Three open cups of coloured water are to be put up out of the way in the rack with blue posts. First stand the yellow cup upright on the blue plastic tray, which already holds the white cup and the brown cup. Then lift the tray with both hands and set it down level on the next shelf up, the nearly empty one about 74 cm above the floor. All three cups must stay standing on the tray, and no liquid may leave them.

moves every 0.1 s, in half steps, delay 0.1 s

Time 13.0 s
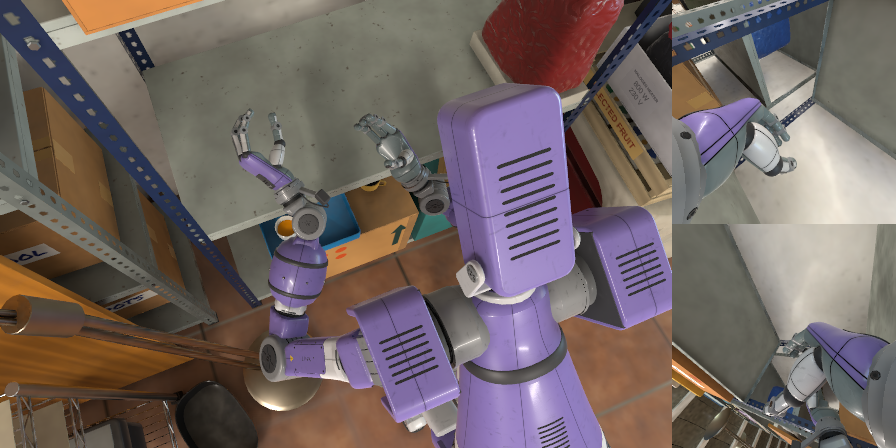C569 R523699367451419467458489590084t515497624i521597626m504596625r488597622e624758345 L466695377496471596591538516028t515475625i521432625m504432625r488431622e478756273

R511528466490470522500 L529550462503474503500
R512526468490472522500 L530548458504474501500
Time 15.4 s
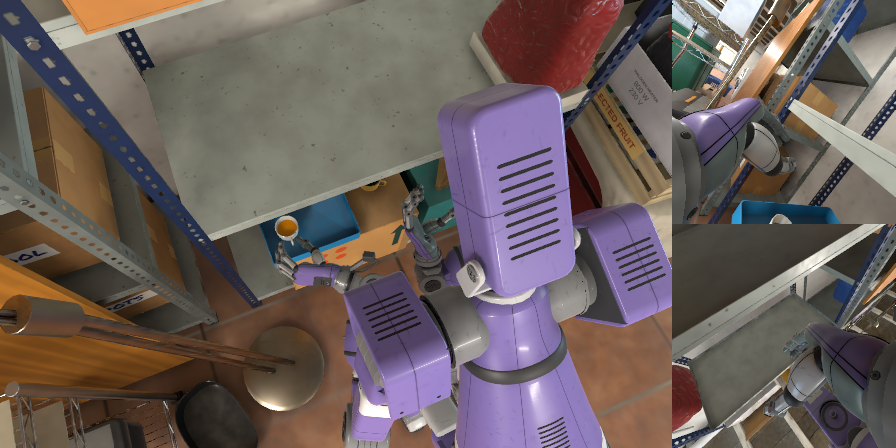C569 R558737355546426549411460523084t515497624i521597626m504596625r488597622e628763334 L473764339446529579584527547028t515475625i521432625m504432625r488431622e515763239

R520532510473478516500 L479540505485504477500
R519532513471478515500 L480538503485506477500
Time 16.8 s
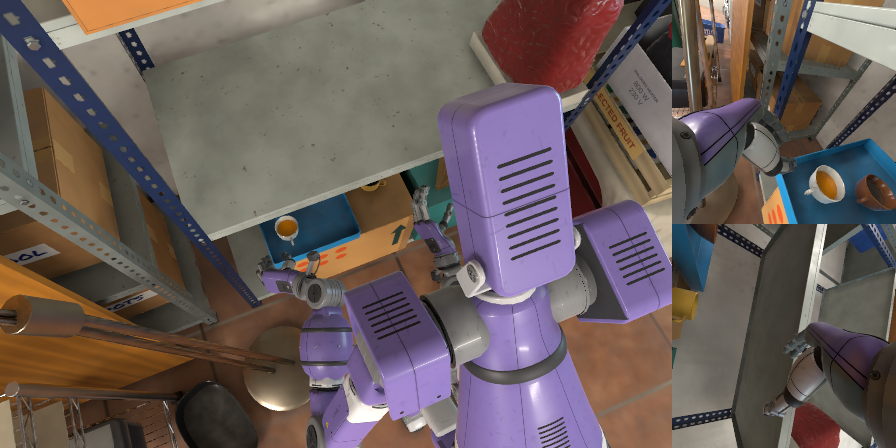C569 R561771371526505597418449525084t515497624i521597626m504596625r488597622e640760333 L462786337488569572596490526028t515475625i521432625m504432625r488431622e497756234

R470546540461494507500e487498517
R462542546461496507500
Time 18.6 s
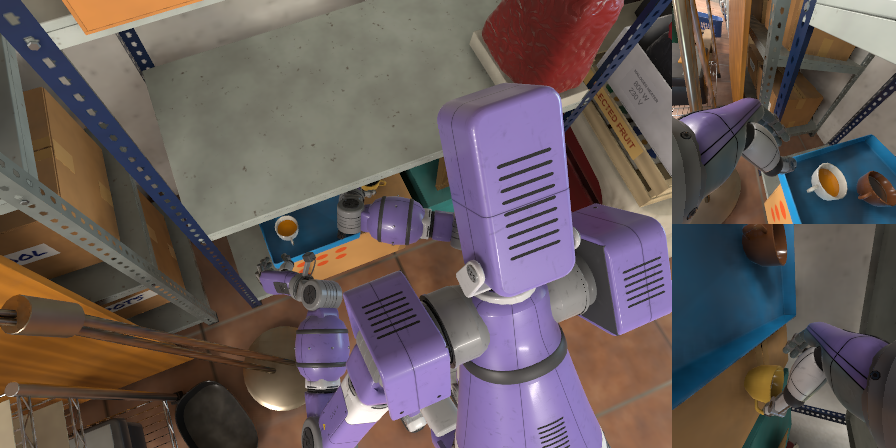C569 R517801399555568549434500575084t515497624i521597626m504596625r488597622e579751342 L462787336490569571596488525028t515475625i521432625m504432625r488431622e497756233

R506510502
R511518506e509498510
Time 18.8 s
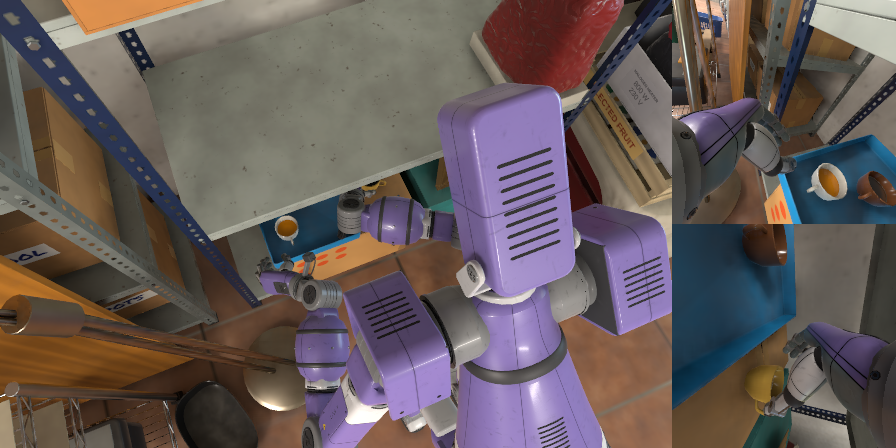C569 R517802399555568549434500575084t515497624i521597626m504596625r488597622e579752342 L462787336490569571596488525028t515475625i521432625m504432625r488431622e497756233

R519526513e514496520
R523528517e518494521
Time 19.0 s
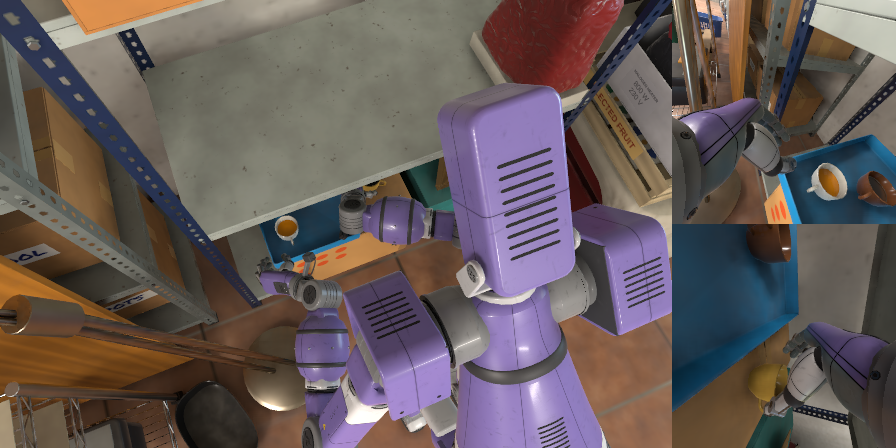C569 R519804400555568549434500575084t515497624i521597626m504596625r488597622e580751344 L462787336490569571596488525028t515475625i521432625m504432625r488431622e497756233

R523524517e515496516
R520518516t500503500i500499500m500497500r500497500e514496514
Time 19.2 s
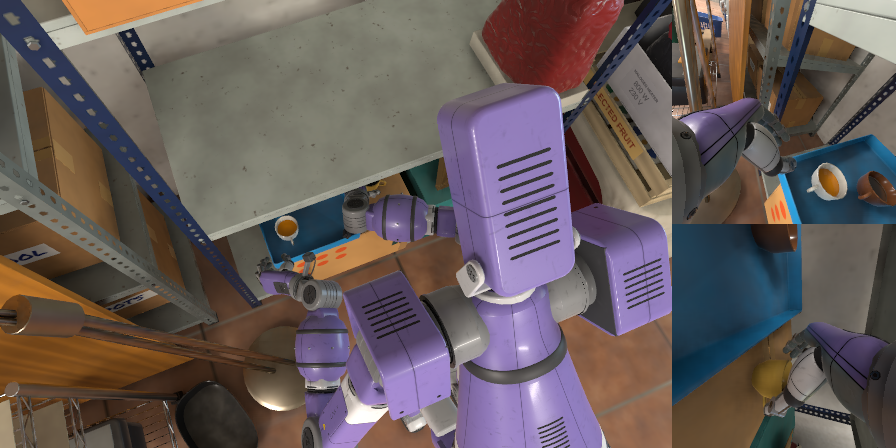C569 R522807402555568549434499575084t515497624i521597626m504596625r488597622e582751346 L462786336490569571596488525028t515475625i521432625m504432625r488431622e497756233

R515514512t500509500i500493500m500492500r500492500e510496512
R511510510t500512500i500489500m500488500r500488500e507496511
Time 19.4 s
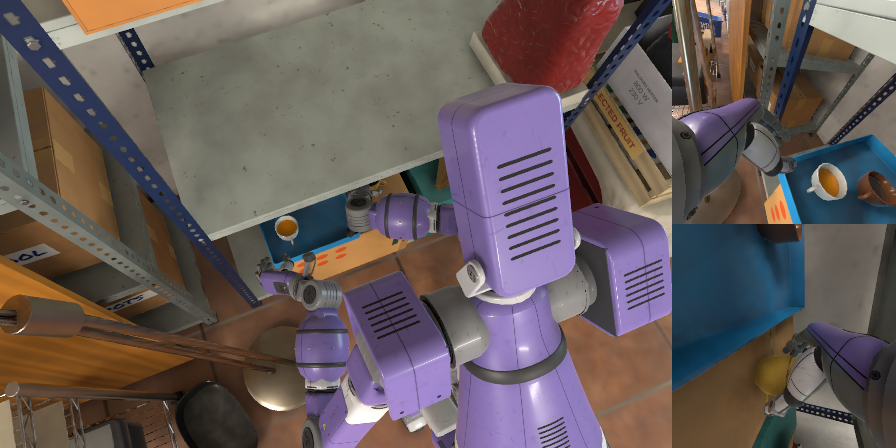C569 R523809404555568549434500575078t515501624i521594626m504593625r488593622e583750347 L462787336490569571596488525028t515475625i521432625m504432625r488431622e497756233

R506506507t500512500i500490500m500488500r500488500
Rt500512500i500490500m500488500r500488500
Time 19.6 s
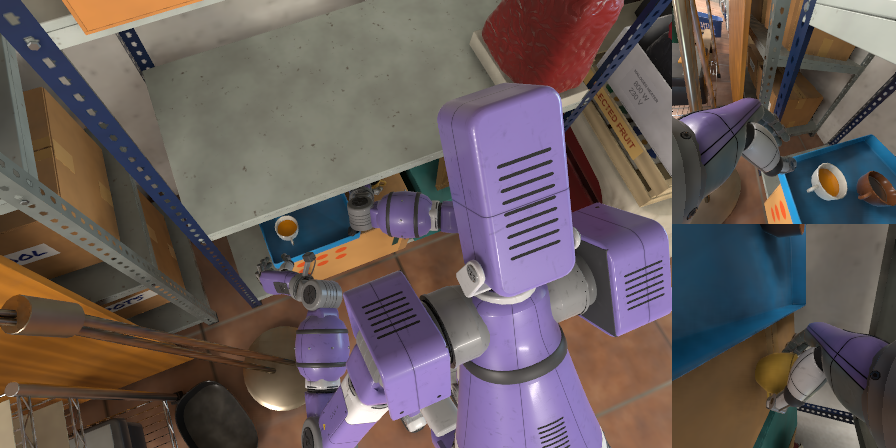C569 R524809404555568549434500575062t515509624i521587626m504585625r488585622e583750348 L462787336490569571596488525028t515475625i521432625m504432625r488431622e497756233

Rt500510500i500489500m500493500r500495500
Rt500498500i500496500m500495500r500495500
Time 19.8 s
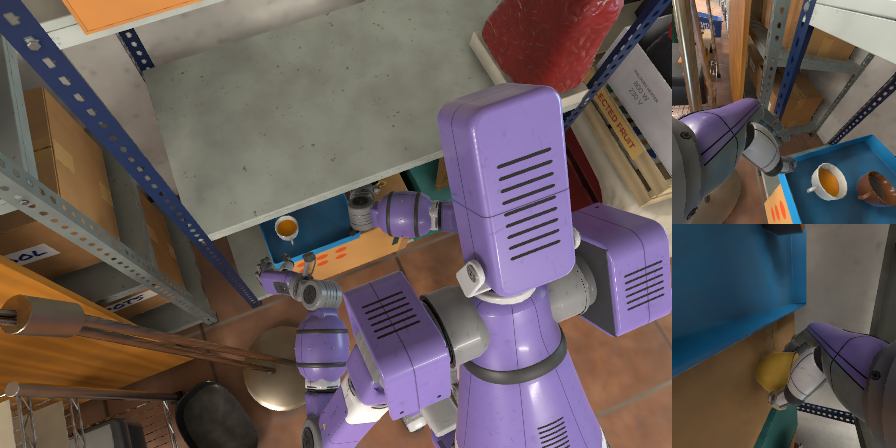C569 R524809404555568549434500575054t515513624i521582626m504580625r488579622e583750348 L462787336490569571596488525028t515475625i521432625m504432625r488431622e497756233

Rt500502500i500500499m500499500r500498500
Rt501510499i500497499m500499499
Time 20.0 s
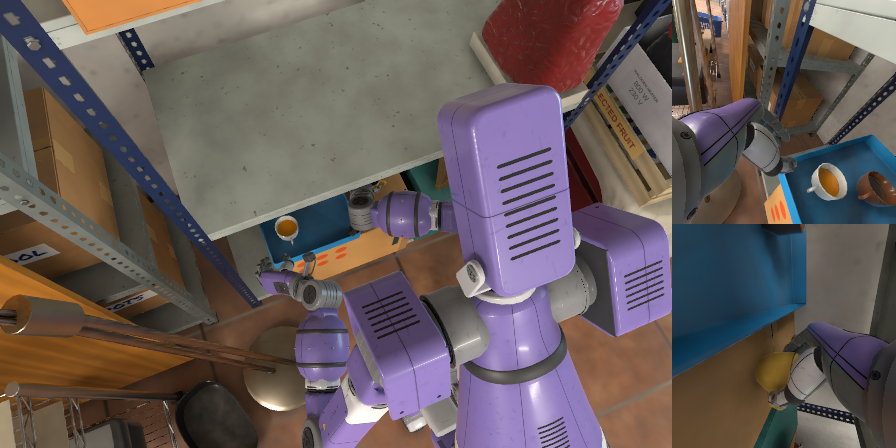C569 R524809404555568549434500575055t515510625i521582626m504579626r488578622e583750348 L462787336490569571596488525028t515475625i521432625m504432625r488431622e497756233

Rt501519498i500494499m500498499
Ri500492500m500496499
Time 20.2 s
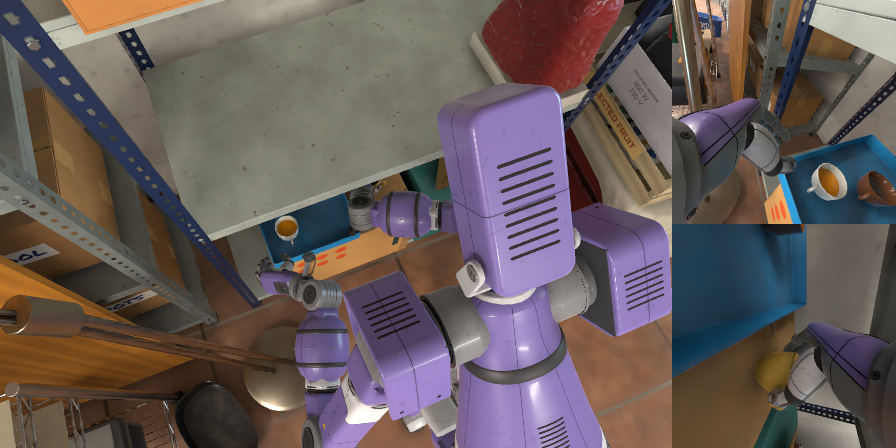C569 R524809404555568549434500575053t515514624i521583625m504580625r488577622e583750348 L462787336490569571596488525028t515475625i521432625m504432625r488431622e497756233

Rt501517497i499489499m500492499r500498500
Ri499488499r500497500
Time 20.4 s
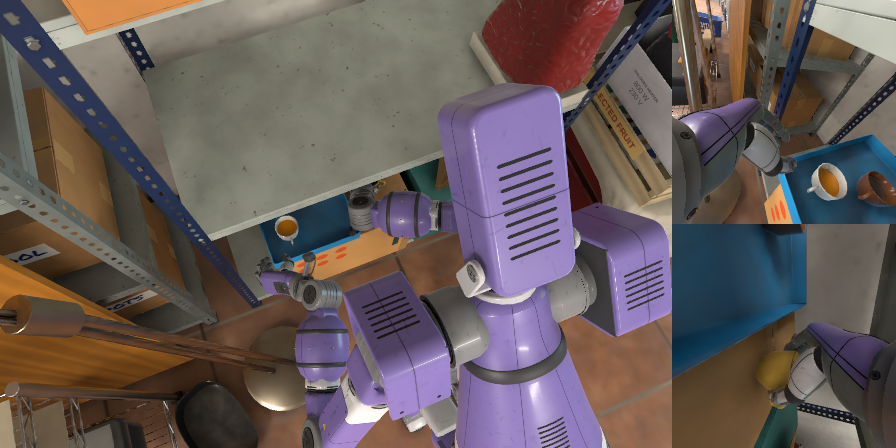C569 R524809404555568549434500575052t515515624i521583625m504580625r488577622e583750348 L462787336490569571596488525028t515475625i521432625m504432625r488431622e497756233

hold
hold
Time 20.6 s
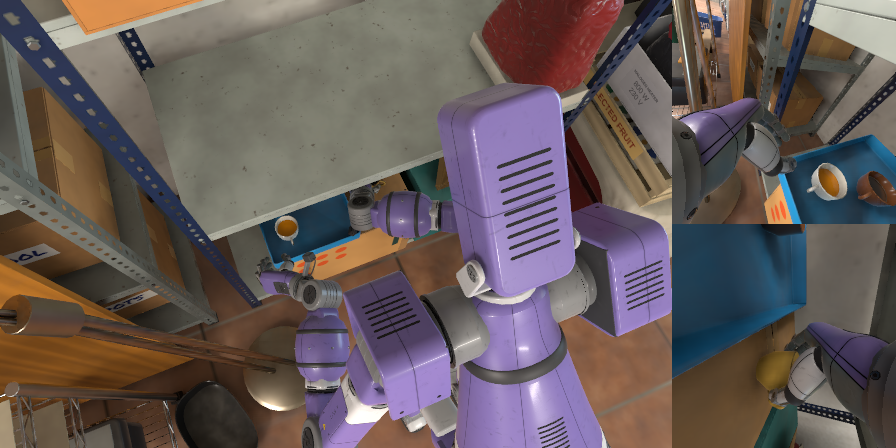C569 R524809404555568549434500575051t516514624i521582625m504579625r488576622e583750348 L462787336490569571596488525028t515475625i521432625m504432625r488431622e497756233

R503486491e511498510
R507472481
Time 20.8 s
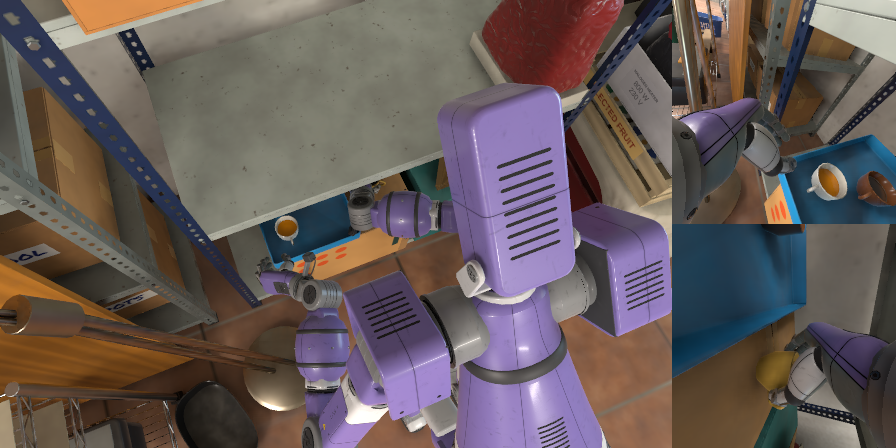C569 R524808404555568549434500575051t516514624i521582625m504579625r488575622e584750349 L462787336490569571596488525028t515475625i521432625m504432625r488431622e497756233

R513452471
R515438461498500499500t499517498r500498499
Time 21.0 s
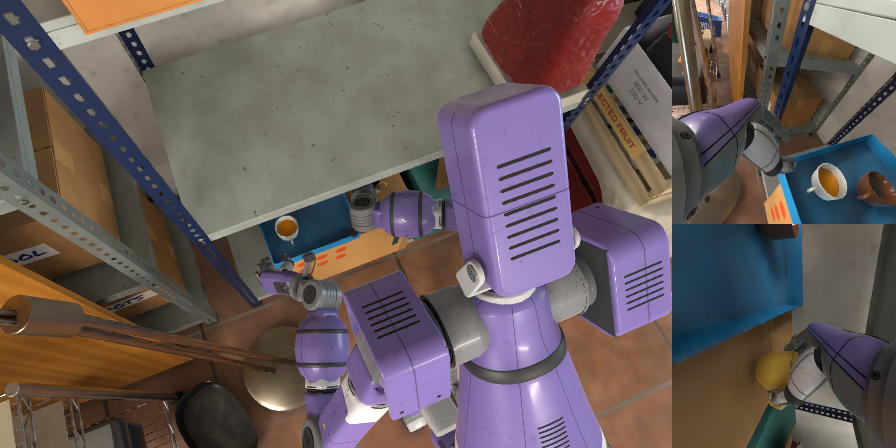C569 R525804401555568549434499575051t516514624i521582625m504579625r488575622e588751350 L462787336490569571596488525028t515475625i521432625m504432625r488431622e497756233

R508440456498496499500
R498452454500490500500
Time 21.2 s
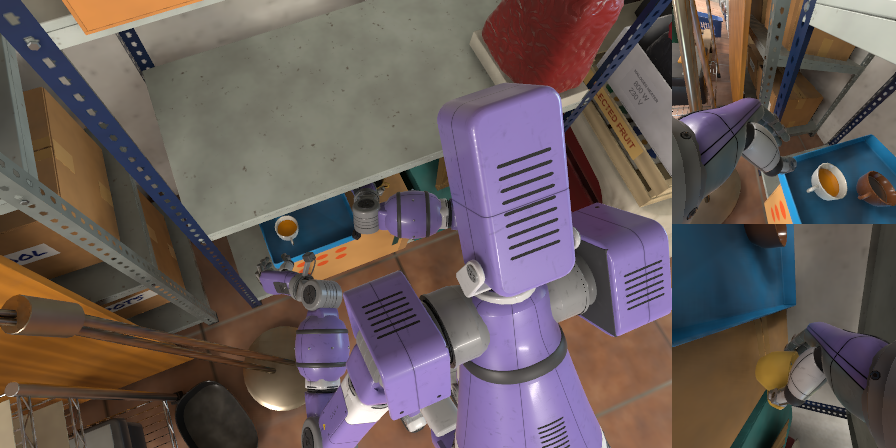C569 R526797396554569549433500574051t516514624i521582625m504578625r488575621e592751351 L462786336490569571596488525028t515475625i521432625m504432625r488431622e497756233

R478472456501482498500e505498504
R461488460501476498500
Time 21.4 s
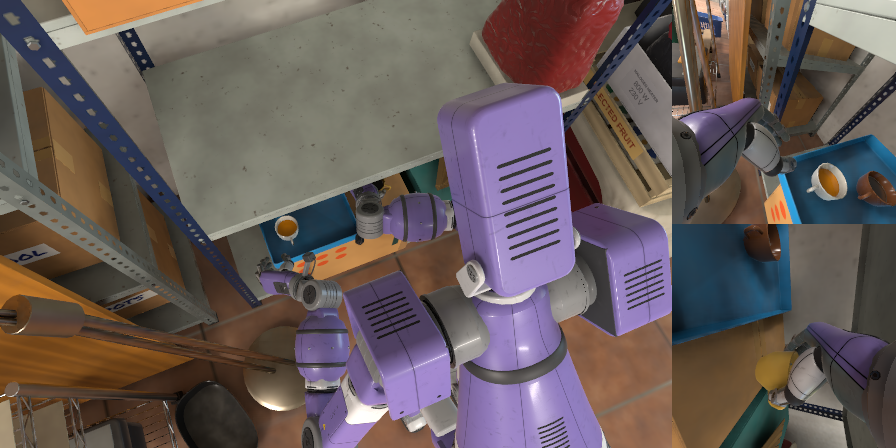C569 R525794391551568553428500569051t516514624i521582625m504578625r487575621e593751351 L462786336490569571596488525028t515475625i521432625m504432625r488431622e497756233

R448496457500470500500
R443500453500464500500
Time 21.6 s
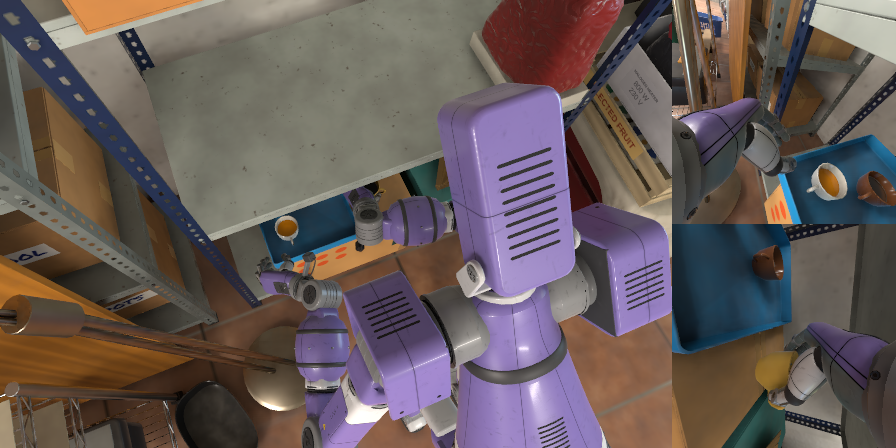C569 R519793387545568558421500561051t516514624i521582625m504578625r487575621e592751351 L462787336490569571596488525028t515475625i521432625m504432625r488431622e497756233

R440500450500462500500
R440500450498462499500
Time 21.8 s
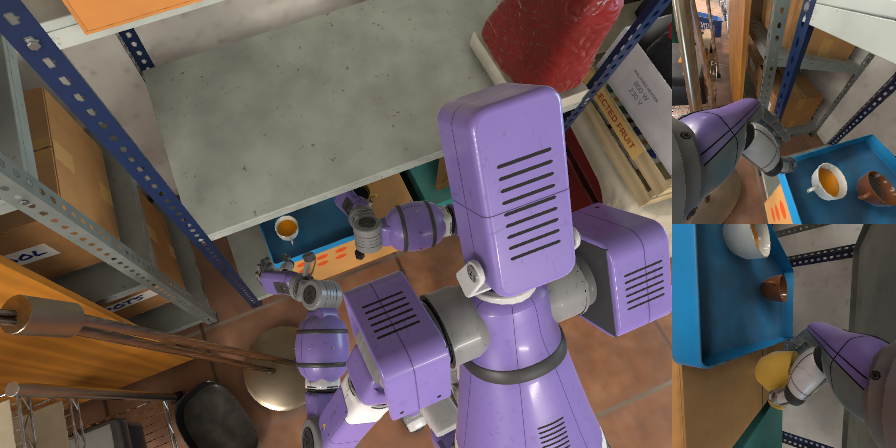C569 R512794382536568564413500549051t516514624i521582625m504578625r487575621e590751350 L462787336490569571596488525028t515475625i521432625m504432625r488431622e497756233

R439500452498462499500e484492503
R442500455500462500500
